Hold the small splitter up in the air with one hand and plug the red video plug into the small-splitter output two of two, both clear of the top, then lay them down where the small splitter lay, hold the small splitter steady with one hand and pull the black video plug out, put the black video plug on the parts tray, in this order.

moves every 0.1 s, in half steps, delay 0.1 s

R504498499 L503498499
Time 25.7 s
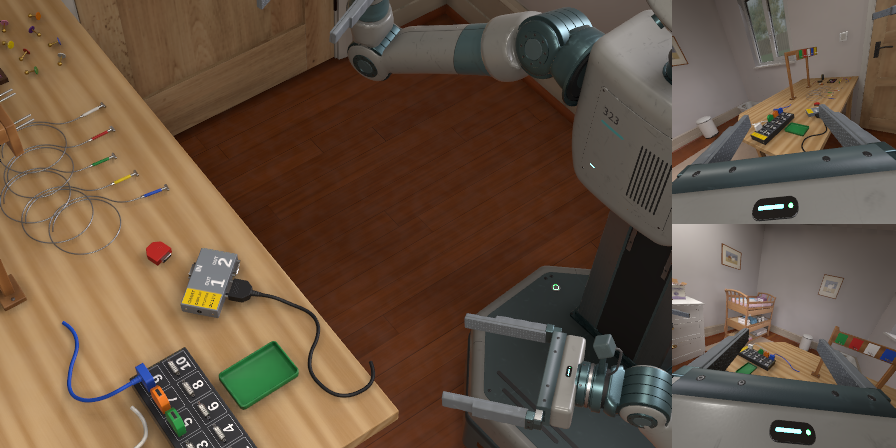C552 R478790577449507414414491550128e516869645 L537834445405512530530504595128e655891422

R499502497501502498500
R494512494504506495495
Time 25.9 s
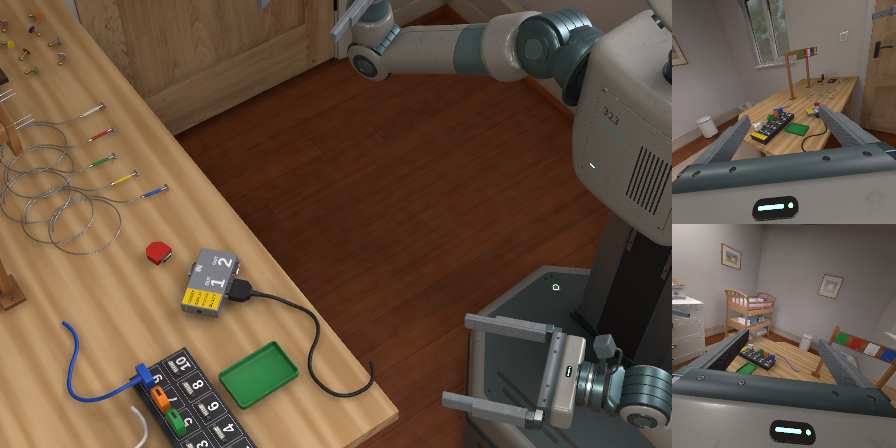C552 R478790577449507414414492550128e516869645 L537834445405512530530504595128e655891422

R481528487508514488500
R469548480513524481496
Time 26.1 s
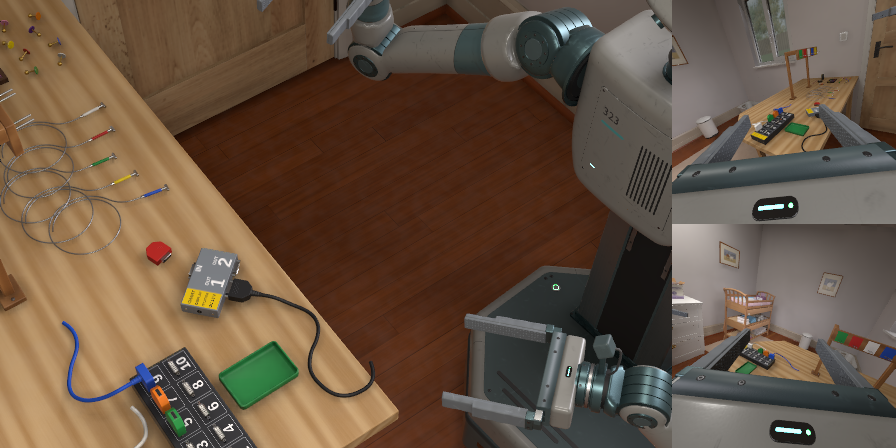C552 R477792577448509415415492552123e516869645 L537834445405512530530504595128e655891422

R458564474517532476500 L504498501
R453574472518536473496
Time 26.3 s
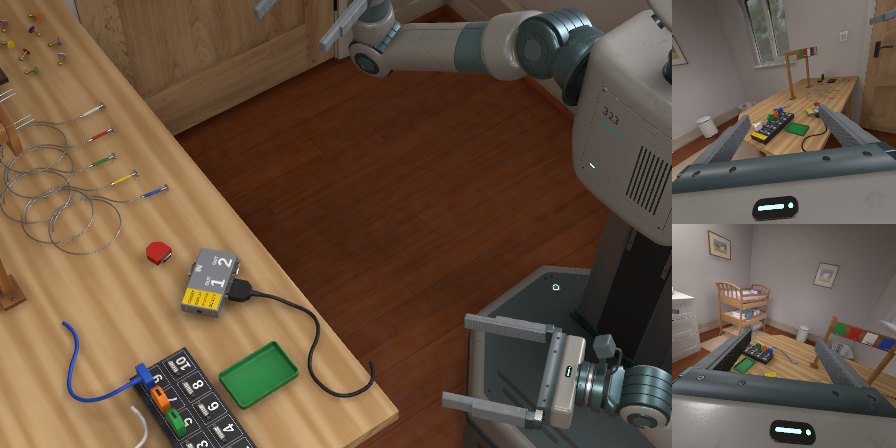C552 R474796575443515419418495557119e516868646 L537834445405512530530504595128e655891422

R453578472519536471500
R451578472518538468496
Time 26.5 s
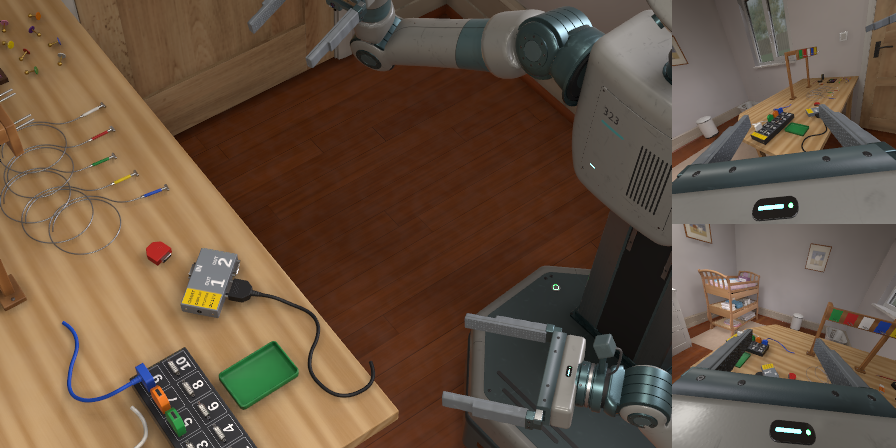C552 R470802573437523426424498565115e517867649 L537834445405512530530504595128e655891422

R451580470516538467500
R451580470516538467496
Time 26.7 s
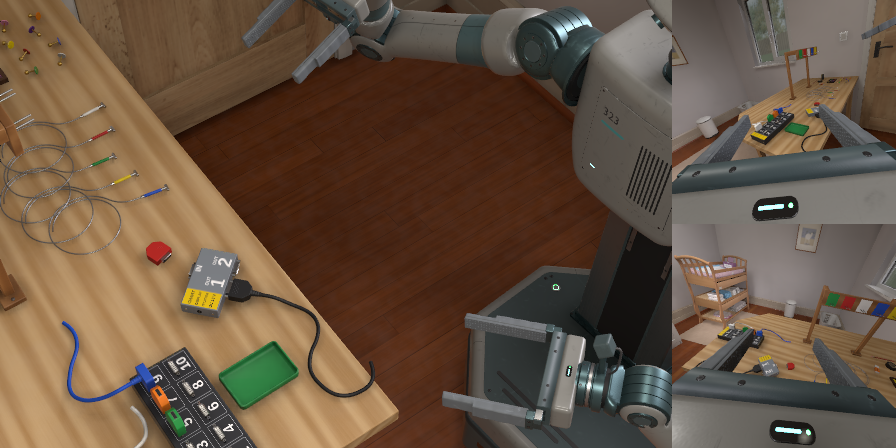C552 R466808570432533434431501572111e517863651 L537834445405512530530504595128e655891422

R452582468514538467500
R450584467511538468496
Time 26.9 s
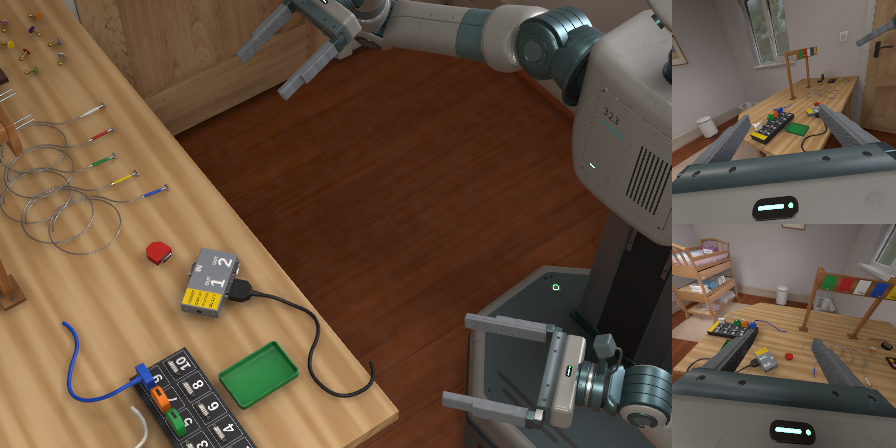C552 R462815568429542443439504579107e515858654 L537834445405512530530504595128e655891422

R450584467509540469500
R449584469508540471500e457424485
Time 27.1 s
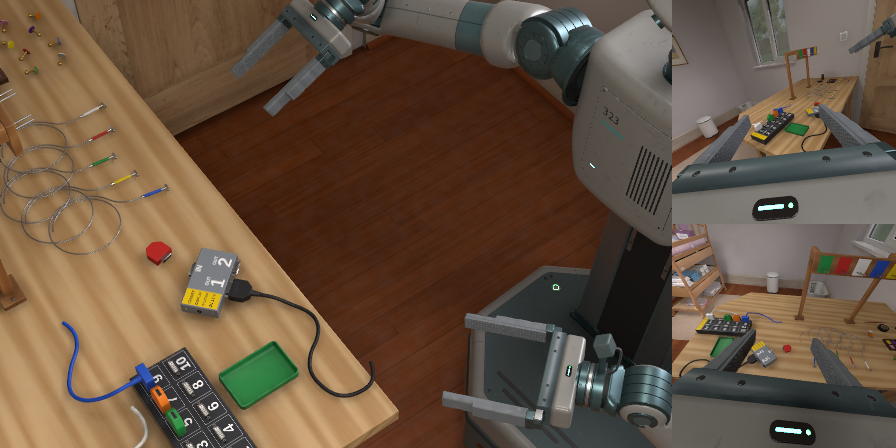C552 R457822565428550452448507585103e513850655 L537834445405512530530504595128e655891422

R449584471506540472496e450458457
R448586469505542474500e442500420
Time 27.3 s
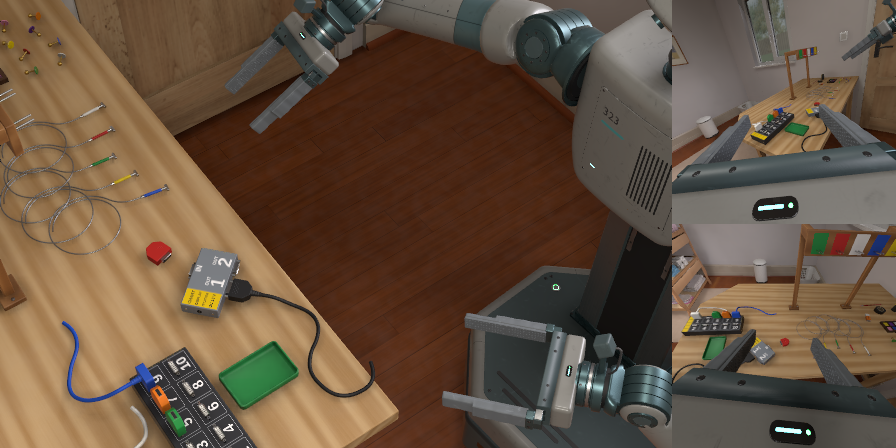C552 R453829562427557462459509591099e510843655 L537834445405512530530504595128e655891422

R445590463502544475496e441514404
R445592459502546477500e443508403
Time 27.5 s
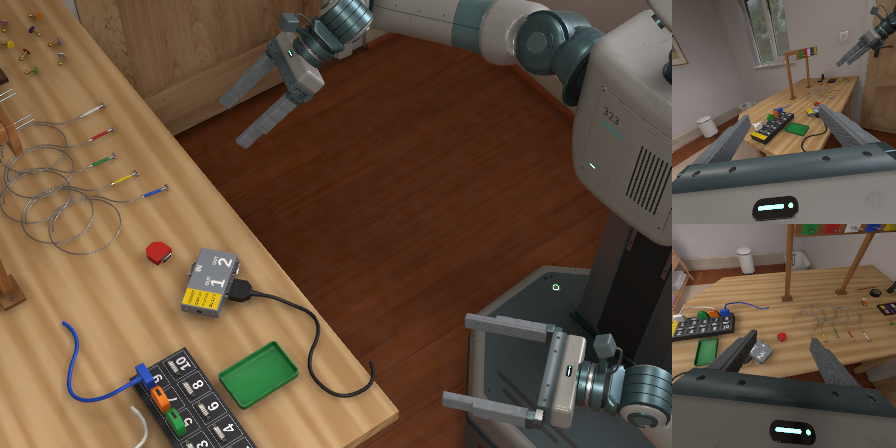C552 R448836560428563471471510595095e506842651 L537834445405512530530504595128e655891422

R445592459502548482496e449498412
R445594459501548485500e454492416
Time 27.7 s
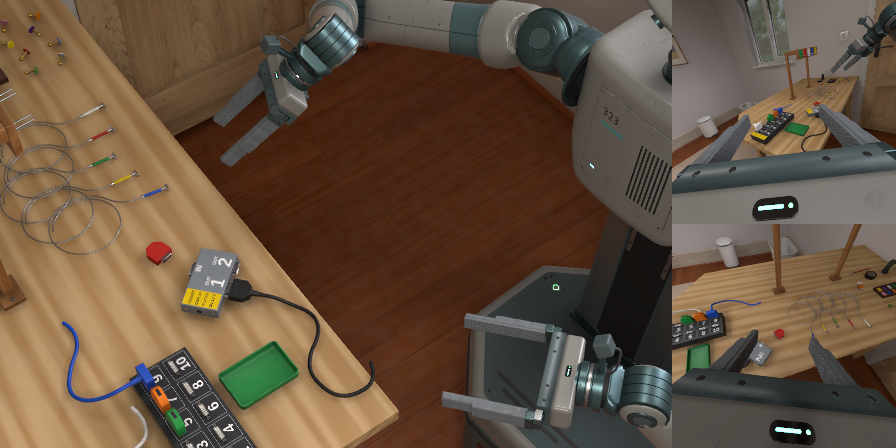C552 R444844557429568481484511598091e501843643 L537834445405512530530504595128e655891422

R442594460501550490496e456490410
R438594459503550492500e458490409
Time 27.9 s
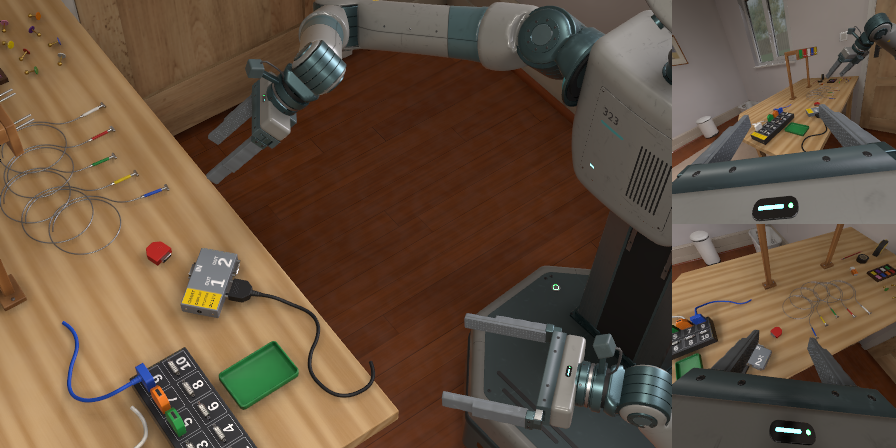C552 R439852554430571491498511599087e497843636 L537834445405512530530504595128e655891422

R438594459506552496496e459490400
R440594460506550500500e461486395
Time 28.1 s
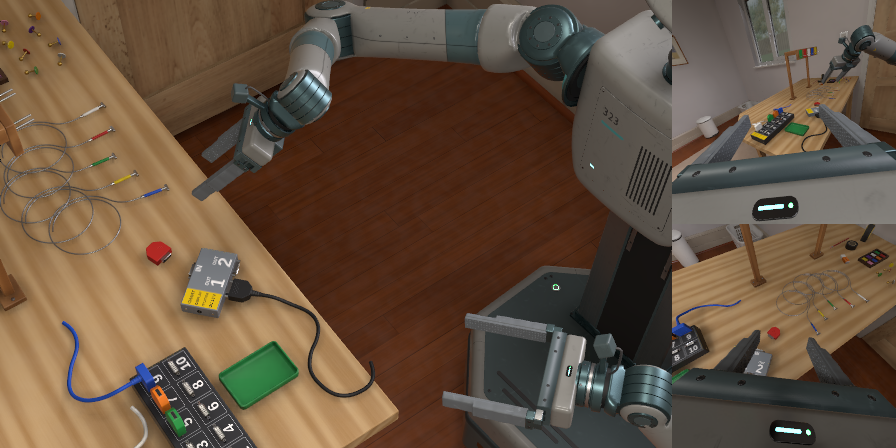C552 R434860550431573501512510599083e493842629 L537834445405512530530504595128e655891422

R440592460508550503496e463482385
R442590460509550503500e466478380
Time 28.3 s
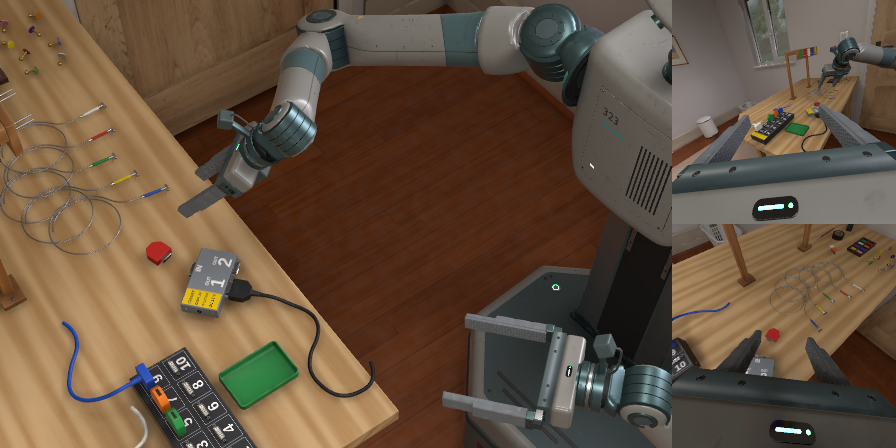C552 R429867547432573513527508596079e490841621 L537834445405512530530504595128e655891422

R441588462511548504496e471478373
R444588465513546505500e478480367
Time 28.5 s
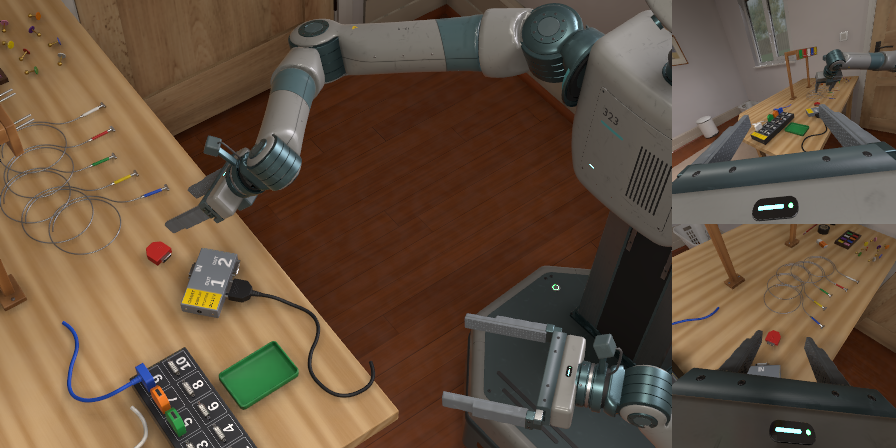C552 R424875544435572524540505592075e487839612 L537834445405512530530504595128e655891422

R447584475513540507500e485484376
R453576490511530506500e491484401
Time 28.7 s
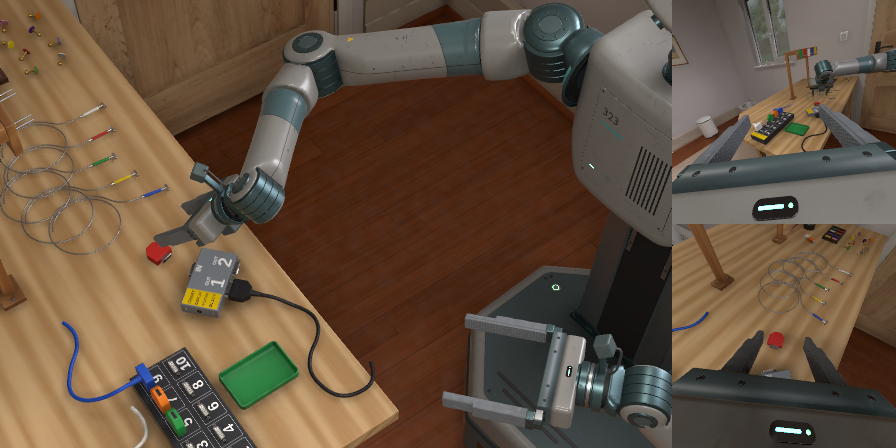C552 R419882541438570535551502586075e485838602 L537834445405512530530504595128e655891422

R461564501507518505500e495484437
R474544508e497486467
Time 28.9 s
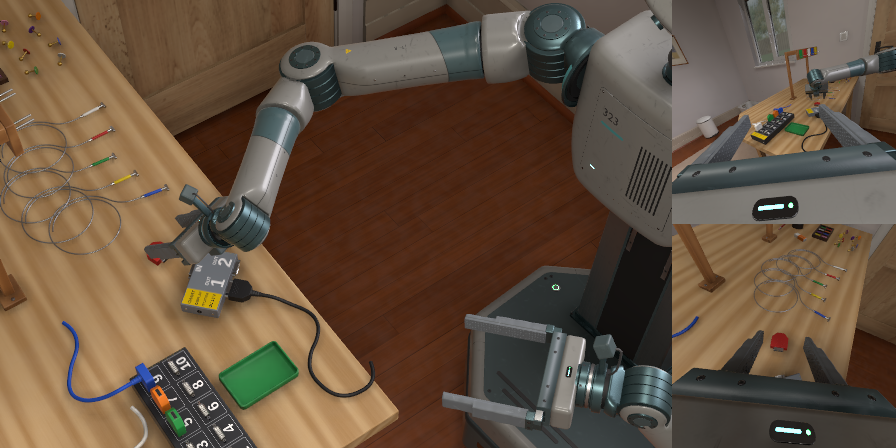C552 R415889540440567543559500581075e484836593 L537834445405512530530504595128e655891422

R485526507e497490484
R494512504498500499500
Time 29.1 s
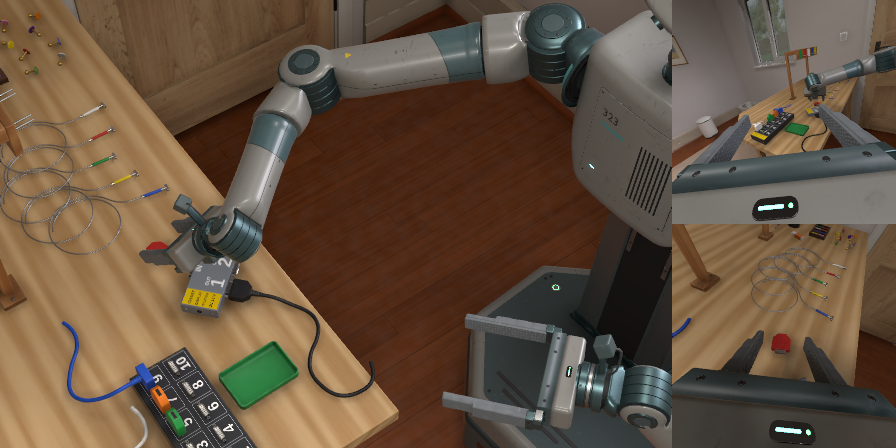C552 R413892541441566545560500580075e484835589 L537834445405512530530504595128e655891422

hold
hold
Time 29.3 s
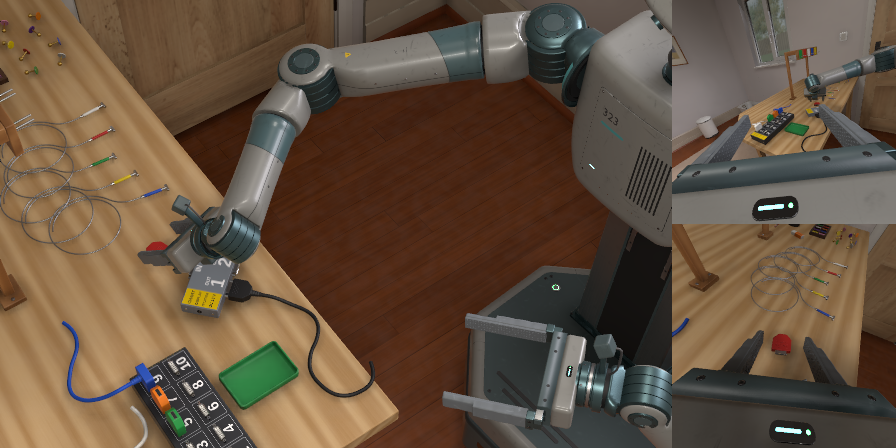C552 R412893541441567545560500580075e483834589 L538834445405512530530504595128e655891422

hold
hold
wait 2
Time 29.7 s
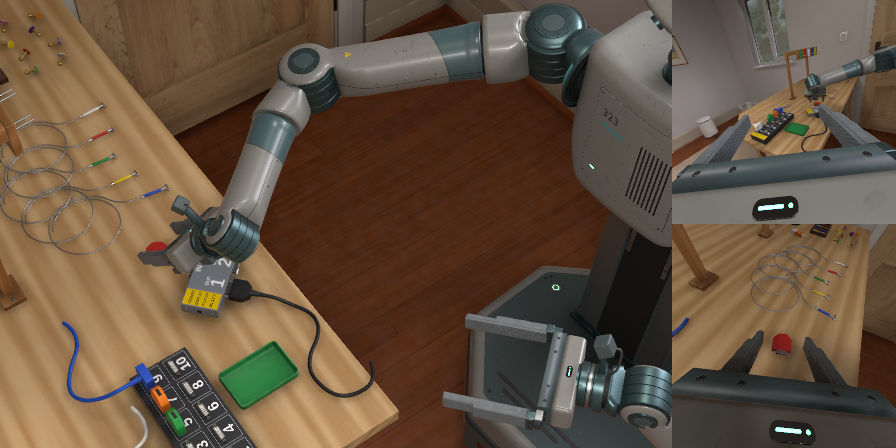C552 R412894541441567545560500580075e483834589 L537834445405512530530504595128e655891421

R504496501
hold
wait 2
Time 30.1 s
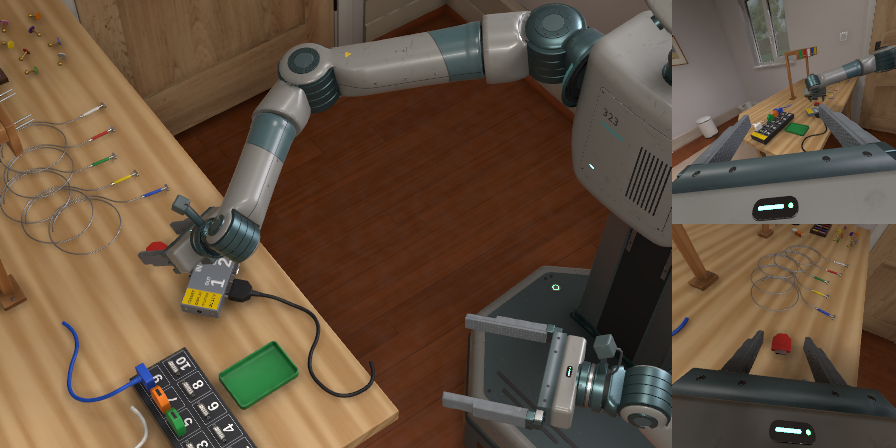C552 R412893541441567545560500580075e483834589 L537834445405512530530504595128e655891421

R499504504
R494514504500498500491
R491526507
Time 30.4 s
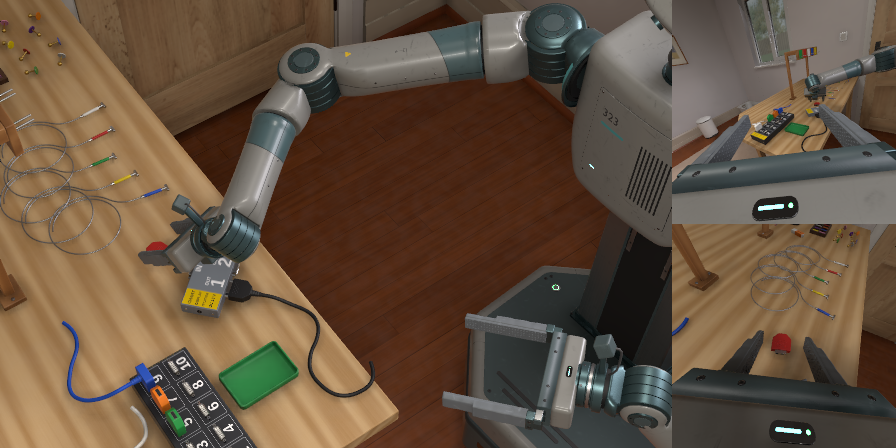C552 R412893541441567545560500580075e483834589 L537834445405512530530504595128e655891421

R488534509500498500494
R491532507
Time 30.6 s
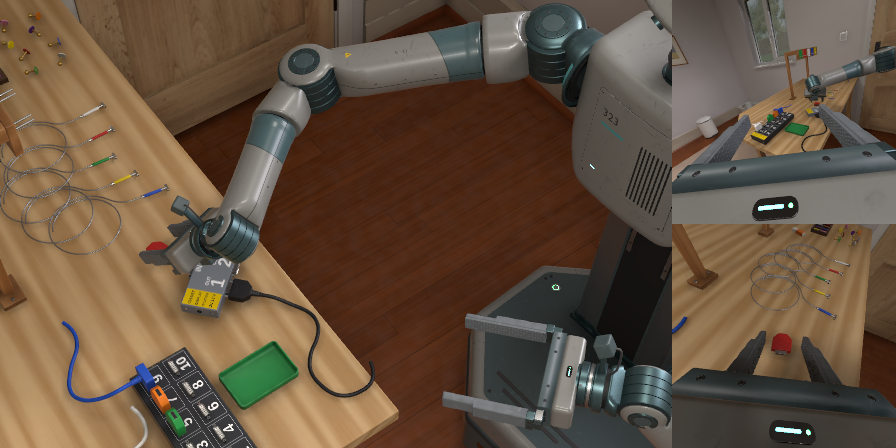C552 R411895542441567544560500580066e484835590 L537834445405512530530504595128e655891421

R494526504
R499516504
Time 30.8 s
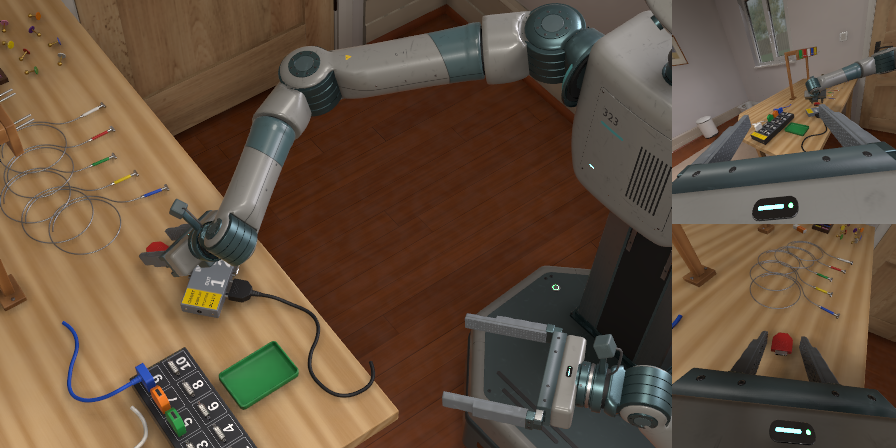C552 R410898543440567544560500580060e484836589 L537834445405512530530504595128e655891421

hold
hold
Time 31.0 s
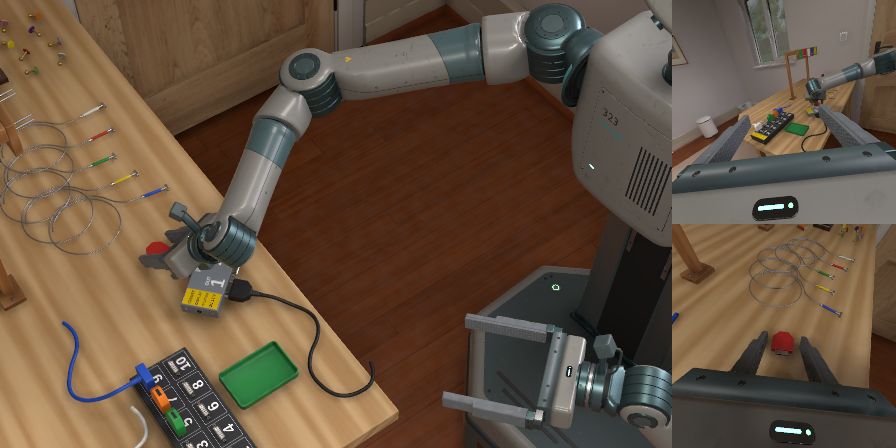C552 R410900543440567544560500580060e484837589 L537834445405512530530504595128e655891421

hold
R502496501500500500460
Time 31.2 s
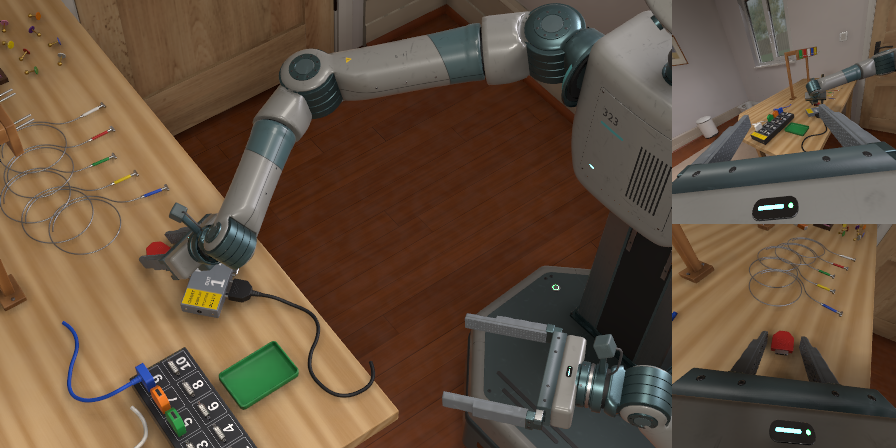C552 R410901543440567544559500580060e484837589 L537834445405512530530504595128e655891421

R502496501500500500460
R502496501500500500460
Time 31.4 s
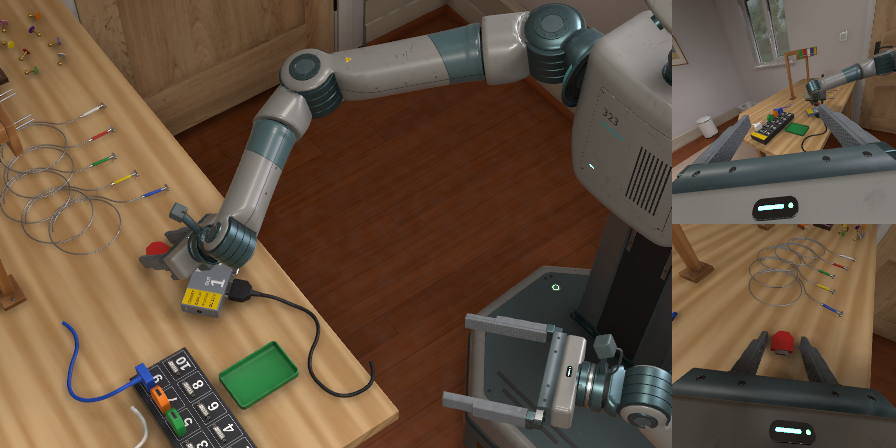C552 R410901543440567544559500580051e484837589 L537834445405512530530504595128e655891421

R502498501500500500490
R502498501500500500490
R502498501500500500490
hold
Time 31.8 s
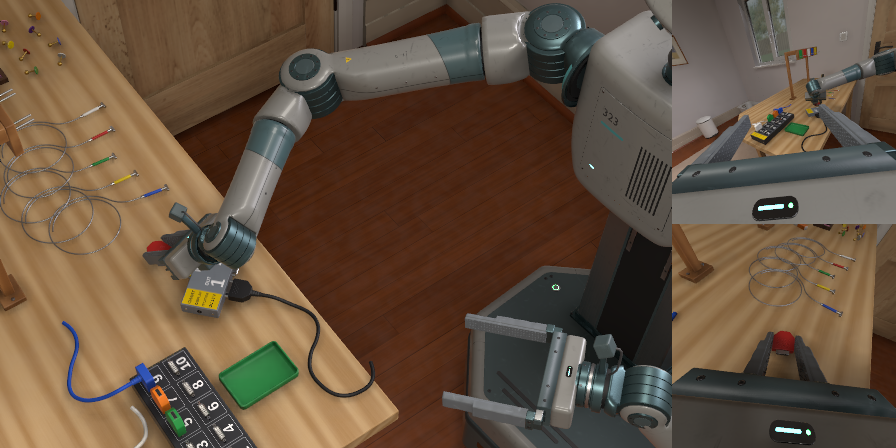C552 R410901543441567544559500580039e484837589 L537834445405512530530504595128e655891421

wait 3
R502482501 L497500503497502503500
R502468501 L492502510494504504494
R505446498498494499500 L483506519488510509500
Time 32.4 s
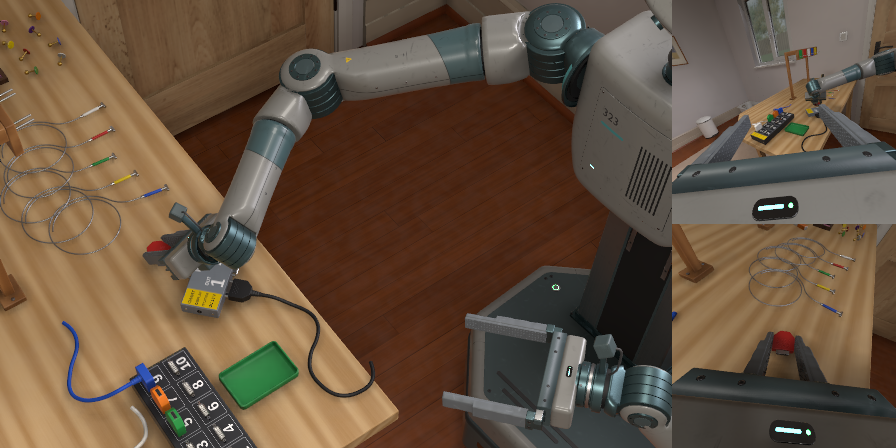C552 R410901543441567544559500580039e484837589 L537834445405512530530504595128e655891422

R511438493497488497500 L475508527485514514496
R519444488492476493500 L468512531479518516500
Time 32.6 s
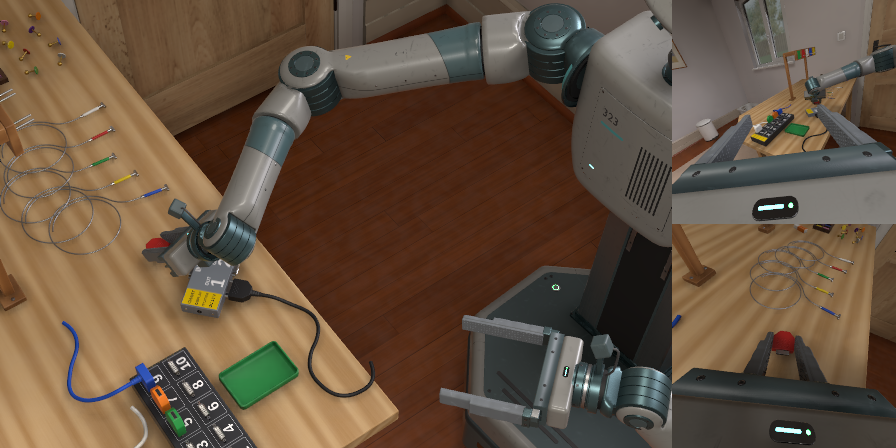C552 R410897543440567544559500581039e484836590 L536834446406511531532507594122e655891422

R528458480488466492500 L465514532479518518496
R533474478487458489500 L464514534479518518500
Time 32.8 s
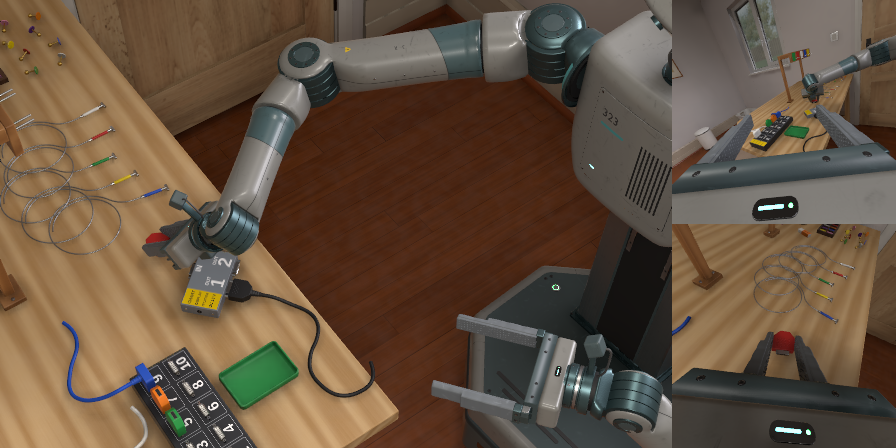C552 R411892542439569540555500584039e483833594 L534835448407509535536513592118e654892423

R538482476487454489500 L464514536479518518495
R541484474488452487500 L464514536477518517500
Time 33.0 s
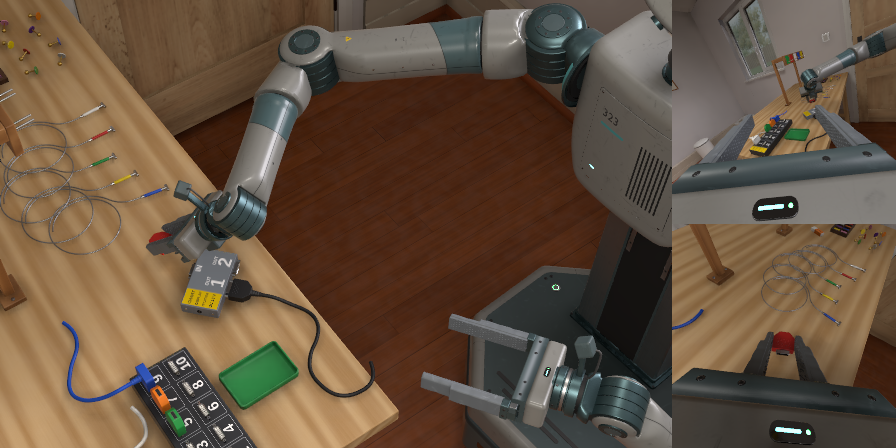C552 R413890540437572530545502589039e484831600 L531837451408506540540520589114e652892424

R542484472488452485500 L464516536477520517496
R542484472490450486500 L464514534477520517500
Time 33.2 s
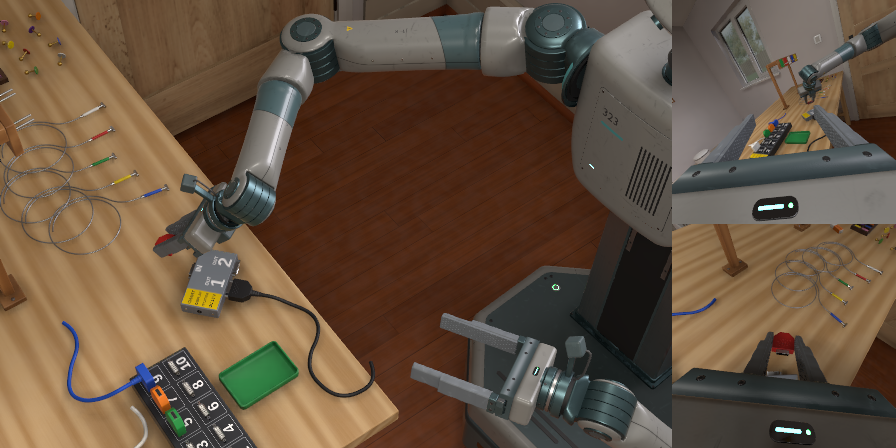C552 R416889538436574519533504594039e484830606 L527838454410505544543528586109e650893425

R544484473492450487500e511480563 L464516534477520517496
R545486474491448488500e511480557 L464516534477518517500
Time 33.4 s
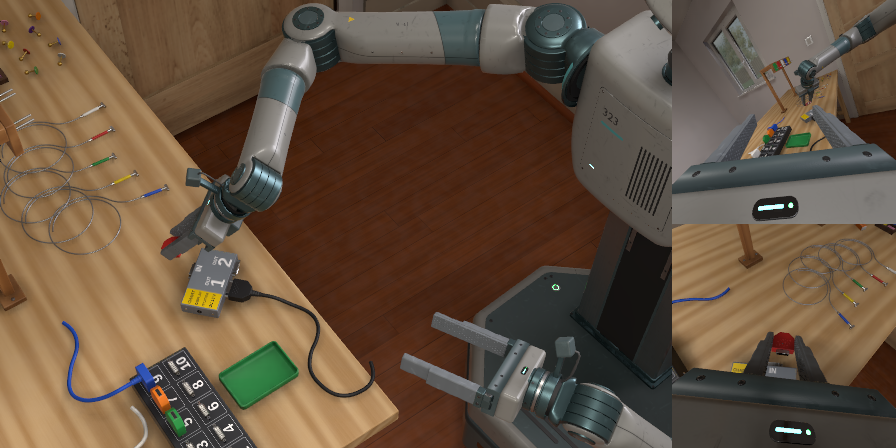C552 R419888536437577509521506598039e485829612 L524839457413503549547535581105e647893425

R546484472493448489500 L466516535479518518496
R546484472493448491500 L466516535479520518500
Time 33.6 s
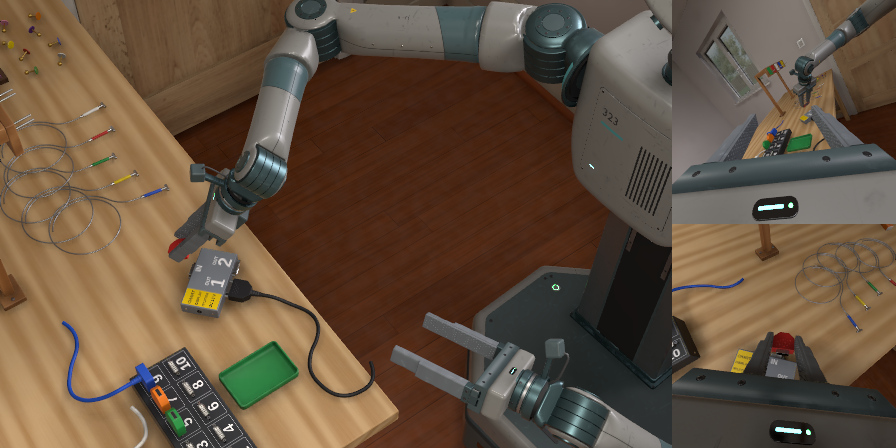C552 R423887534439579498507507600039e486827617 L521841459415502553549543576101e644893426

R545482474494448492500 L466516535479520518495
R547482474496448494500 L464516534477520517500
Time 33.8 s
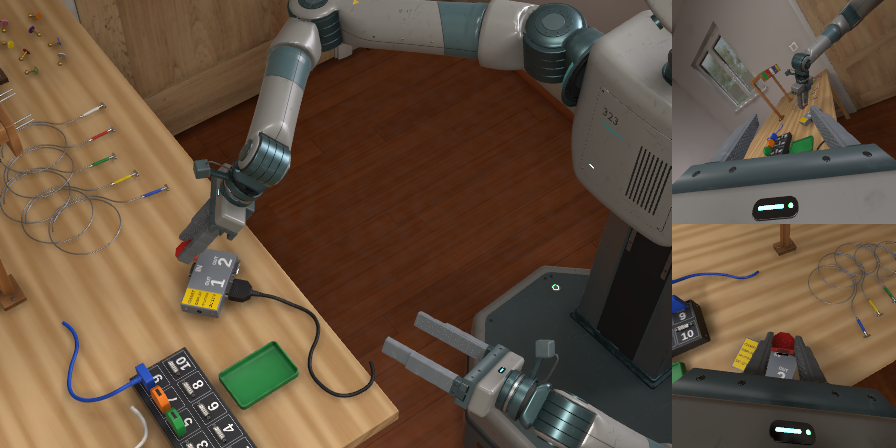C552 R426886531442581488493509599039e487826621 L518842462418501557550550571097e641893427

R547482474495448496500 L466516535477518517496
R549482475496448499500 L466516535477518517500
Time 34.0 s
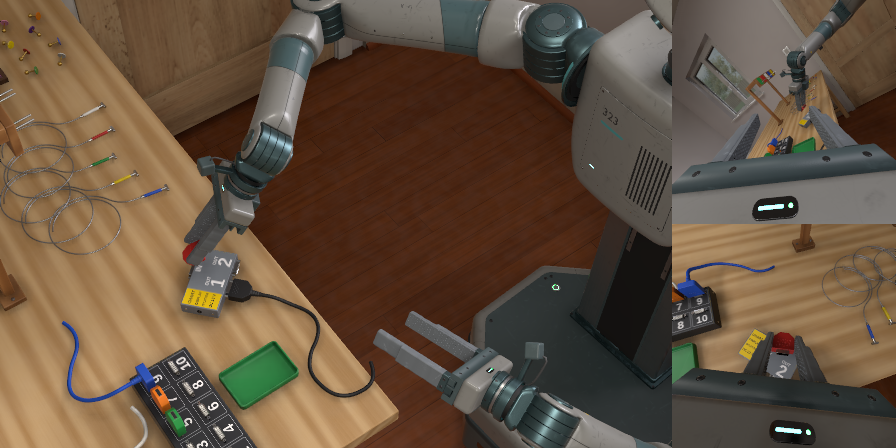C552 R430885529446582479479510597039e488825625 L515843465421501562552556564092e637892428

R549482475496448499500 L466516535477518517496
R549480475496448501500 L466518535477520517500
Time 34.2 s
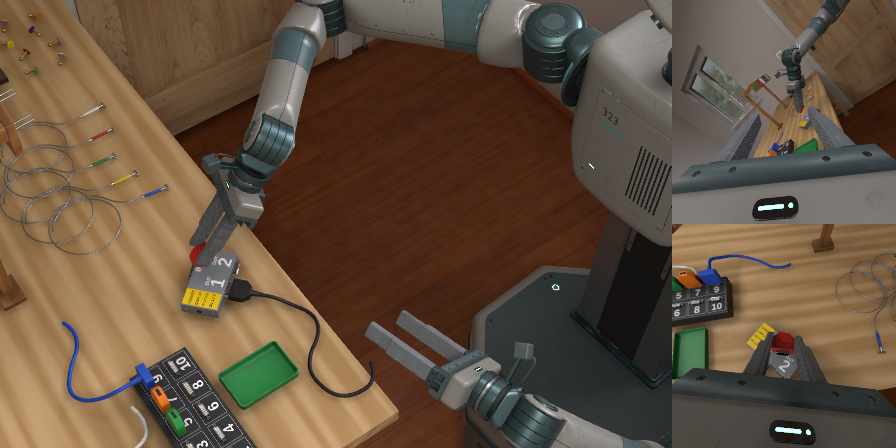C552 R433883527450582471465512593039e490824629 L512845468425501566552563558088e633892429

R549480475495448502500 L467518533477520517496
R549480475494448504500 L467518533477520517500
